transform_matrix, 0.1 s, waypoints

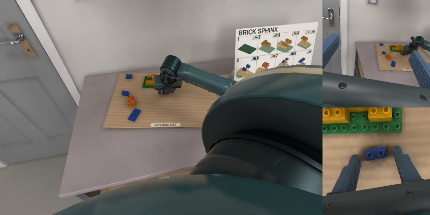R 467 -448 31, 36 -27 -89, -60 -80 0, 51. L 310 242 435, 65 -76 -7, -76 -65 -5, 110. Base. Head -44 47. Camera 87 -55 494, 50 -47 -73, -69 -72 0
right matrix: 0.717 -0.596 0.361 0.467 -0.531 -0.803 -0.272 -0.448 0.452 0.003 -0.892 0.031; gripper: 0.051
left matrix: 0.010 -0.761 0.649 0.310 -0.084 -0.648 -0.757 0.242 0.996 -0.047 -0.070 0.435; gripper: 0.110
base: 0.000 0.000 0.000
head: -0.762 0.813

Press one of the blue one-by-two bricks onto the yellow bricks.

right matrix: 0.719 -0.591 0.366 0.467 -0.524 -0.807 -0.272 -0.448 0.456 0.004 -0.890 0.030; gripper: 0.021
head: -0.748 0.806
